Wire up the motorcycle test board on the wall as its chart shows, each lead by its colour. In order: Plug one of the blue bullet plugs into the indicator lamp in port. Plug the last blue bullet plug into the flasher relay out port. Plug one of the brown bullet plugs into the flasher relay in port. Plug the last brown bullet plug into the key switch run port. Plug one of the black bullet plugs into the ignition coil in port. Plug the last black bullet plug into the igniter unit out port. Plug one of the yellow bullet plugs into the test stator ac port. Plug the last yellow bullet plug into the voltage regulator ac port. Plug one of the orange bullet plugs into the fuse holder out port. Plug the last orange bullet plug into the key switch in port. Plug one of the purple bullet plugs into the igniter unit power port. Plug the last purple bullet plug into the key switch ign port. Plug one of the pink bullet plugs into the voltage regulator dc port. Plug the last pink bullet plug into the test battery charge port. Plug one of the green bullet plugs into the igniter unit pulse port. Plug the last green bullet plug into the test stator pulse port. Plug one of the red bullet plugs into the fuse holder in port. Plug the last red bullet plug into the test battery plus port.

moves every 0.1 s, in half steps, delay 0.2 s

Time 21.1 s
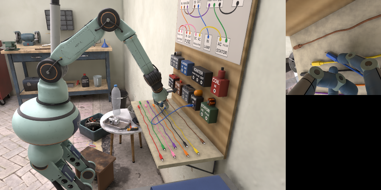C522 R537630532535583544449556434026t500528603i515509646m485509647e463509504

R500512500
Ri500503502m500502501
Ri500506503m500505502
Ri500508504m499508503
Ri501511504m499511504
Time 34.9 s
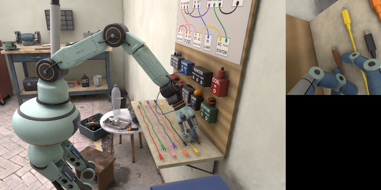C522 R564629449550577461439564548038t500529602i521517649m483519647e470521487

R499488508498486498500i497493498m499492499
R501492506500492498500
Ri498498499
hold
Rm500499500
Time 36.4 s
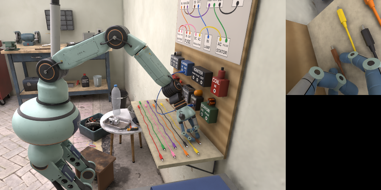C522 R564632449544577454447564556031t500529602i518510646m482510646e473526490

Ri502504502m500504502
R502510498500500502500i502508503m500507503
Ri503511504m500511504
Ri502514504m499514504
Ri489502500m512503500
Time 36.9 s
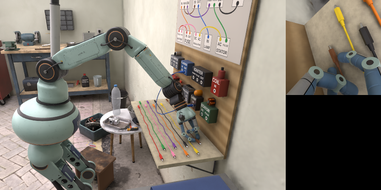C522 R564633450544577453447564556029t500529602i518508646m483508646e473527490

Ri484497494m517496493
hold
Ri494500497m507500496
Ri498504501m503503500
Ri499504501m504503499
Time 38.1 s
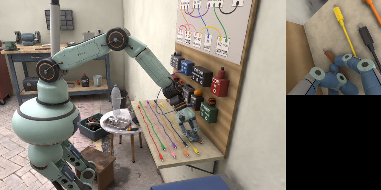C522 R564633449543577453447564556018t500529601i510506645m493506644e473526490

R451442495498502502500i493498497m508498496
R440434493497500507500i490498496m510497495
R434430492495498509500i489498495m511496493
R432426490495496509500t500499498i488499495m512496493
R429424489495494509500i488499495m513496492
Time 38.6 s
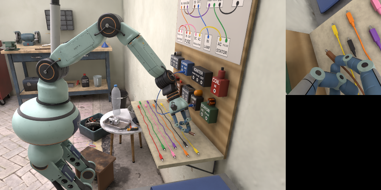C522 R551617448541577452445563555016t500529602i509506645m495507644e462509490

R429424489495494509500m514496492
R431424488493496509500
R432424490493496507500
R432422494493494505500
R436420504493492505500
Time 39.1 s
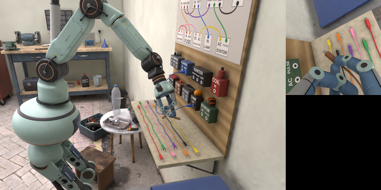C522 R532596445539577450438562548015t500528600i509506645m495507644e443490492

R442416515492488503500
R455420533492484501500
R465420548492478501500
R477426562492476501500
R487434571492474501500
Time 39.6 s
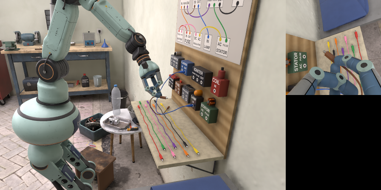C522 R518574452545574450432564534015t500528600i509505645m495507644e420478498

R498440581492470501500
R507450586494468501500
R516460589494466503500
R522474588493466505500
R527490587491466507500
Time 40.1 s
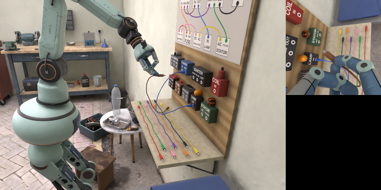C522 R518558474557571459425565509015t500528600i509505645m495507644e405474501

R533502586491466509500
R541514583492466511500
R545526584492466513500
R547534582492468513500
R548534578490470514500
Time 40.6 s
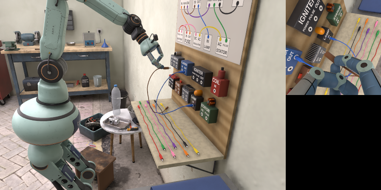C522 R528560498560574471420557479015t500528600i509505645m495507644e413475503

R543532570492474511500
R535528559493478509500
R527520544495482505500
R519514531496488503500
R508506515500494502500
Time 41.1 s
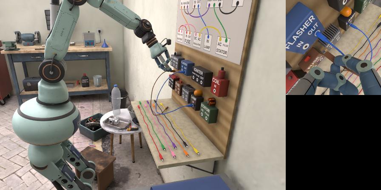C522 R539568515558578478422546457015t500528600i509505645m495507644e427481508

hold
R500500500
hold
hold
R507496505501508494500
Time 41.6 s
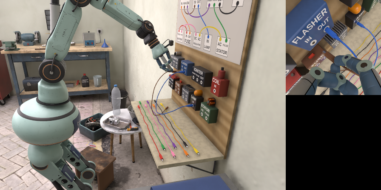C522 R540569517558579480423545455015t500528600i509505645m495507644e428481509

R512494512502518488500
R516496514502518488500
R520496511502514490500
R517498505501508494500
R513500504500504498500
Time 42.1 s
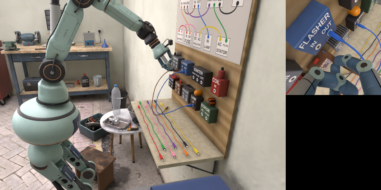C522 R543568520562574474422552465015t500528600i509505645m495507644e431483511

R512500502
R512500502
R510498502
R513496504
hold
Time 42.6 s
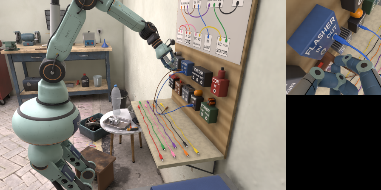C522 R546568520562574473422553467016t500528600i509506646m495508644e433484512

Rt500500499
Ri487497494
Rt500500501m512492491
Ri491493495m506489494
Ri486489490m511486490
Rt500501501m511487490
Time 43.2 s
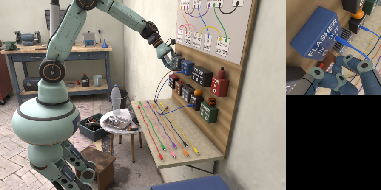C522 R547567521561574472422553467017t500528601i509507646m496509644e434485513

Rt500501501i486493491m512490491
Ri486495492m512493491
Rt500499499m512493492
Rt500499498
hold
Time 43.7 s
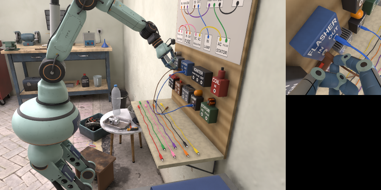C522 R547567520561574472422553467015t500529602i509504645m495505644e434485513

hold
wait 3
R513502504
R519500505
R523500507
R525502506
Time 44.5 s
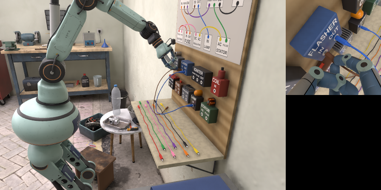C522 R547567521561574472422552467016t500528600i509505645m495507644e434485513

R527502506
R523502505
R519500505
hold
R510502502t500500501
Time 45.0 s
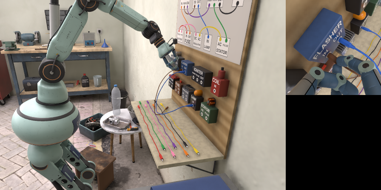C522 R549567521561574472421552467020t500528600i509510646m495511645e436486513

R502504500
R502504500t500501502
Ri485492491m512490491
hold
hold
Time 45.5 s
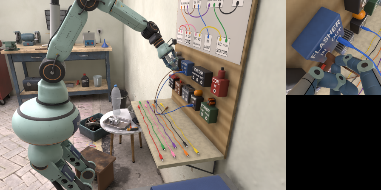C522 R548568521561574472422553467017t500528602i509506646m495508644e435485513

Rt500499498i502502499m497501499
Ri507504499m492504499
Ri508504499
Ri508503499m492504499
Rt500500501i506502501m494503501
Ri501500502m496500503
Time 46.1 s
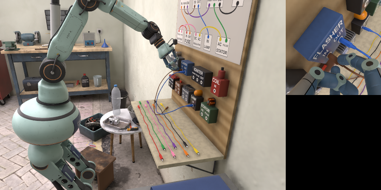C522 R550568521562574473422553467026t500528600i516510644m488511643e435486513

Rt500501502m498498503
hold
Rm500498501
hold
hold
R480488501500498500500
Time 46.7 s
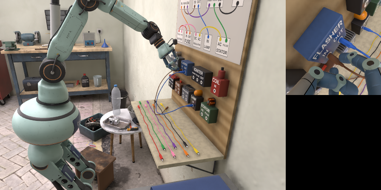C522 R549567521562574473422553467030t500529602i517510646m484510646e435486513

R458478502500496500500
R434482502500494502500
R415498503499492506500
R407520502497488509500
R409538500497482509500
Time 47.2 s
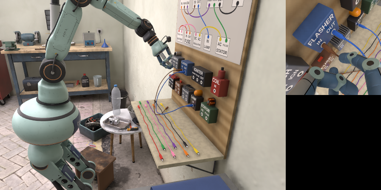C522 R536565522562574475423552463029t500529602i517510646m484510646e424480510

R415556497499476508500
R422570496503472508500
R431582496507472509500
R441586497512472510500
R451588497514474514500
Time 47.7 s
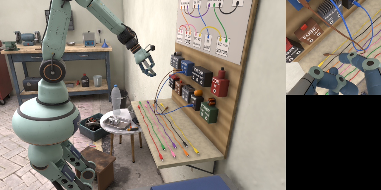C522 R514580522561578490430548447029t500529602i517510646m484510646e413475506

R459592498517476518500
R473592498521478521500
R486592498524480523500
R504590499523484521500
R519588503523486521500
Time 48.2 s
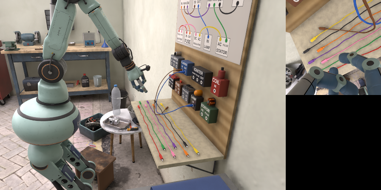C522 R505605522547587517435547440029t500529602i517510646m484510646e425480505

R546580507523486517500
R569566512520486509500
R585544515514488500500
R594524520509492491500
R586508519504496487500
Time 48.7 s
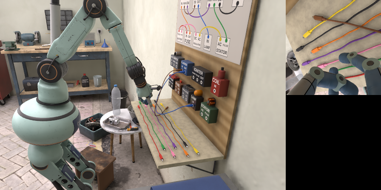C522 R518625525533586538437550440029t500529602i517510646m484510646e451496502

R576502519500498488500
R561498515500498490500
R542498510501498492500
R523498505
hold
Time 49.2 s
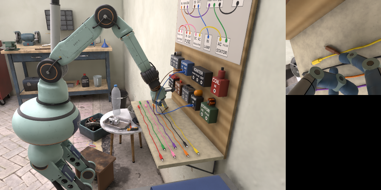C522 R536626529539583541444556439029t500529602i517510646m484510646e459505503

hold
hold
hold
hold
hold
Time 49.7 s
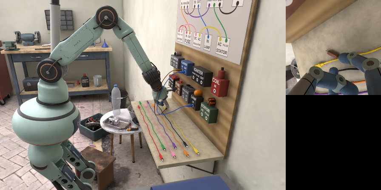C522 R537626530539582541444557439029t500529602i517510646m484510646e460505503

hold
hold
hold
hold
R503510506
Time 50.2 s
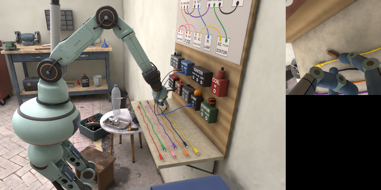C522 R537626529540582541444557439029t500529602i517510646m484510646e460505503

R508520511
R510526511500502502500
R507528507
R503526504500500502500
R500522502
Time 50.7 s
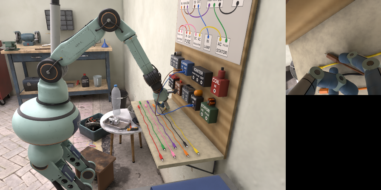C522 R538631531539583540443556440029t500529602i517510646m484510646e463509504

R500512500m500500501
Ri500502502m499502502
Ri500505503m498505503
Ri498506503m497508504
Ri499509503m497510504
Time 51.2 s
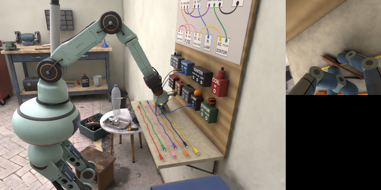C522 R538633531539583541443556440026t500529602i516507646m484507646e464510504

Ri489501500m510500500
Ri483495492m517495492
hold
R502506502i493499496m509500495
Ri494502498m508502497
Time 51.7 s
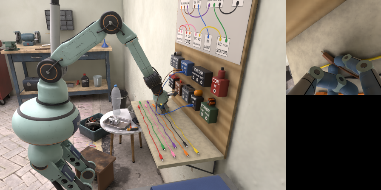C522 R538634532538583541443556440016t500529602i508504644m490504644e464511504

Ri494502498
hold
hold
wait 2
R500486500
R500472500
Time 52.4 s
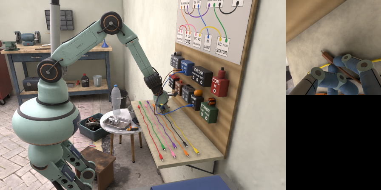C522 R538634532539583541443556440016t500529602i508504644m490504644e464511504

R500476500
hold
hold
hold
hold
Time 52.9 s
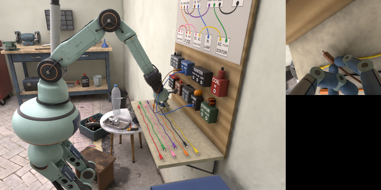C522 R538630532539583541443556440017t500529602i508506645m491506645e462508504

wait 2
R491486497
R481472495
R460470492498502502500
R439476487499502506500
R423484484500504510500
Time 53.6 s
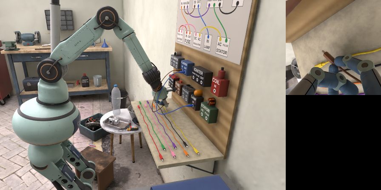C522 R534625531538583540442555440018t500529602i508506645m491506645e458503504

R412486483498504512500
R412474493495506507500
R418458508490510500500
R443444527487512492500
R468434539486512486500
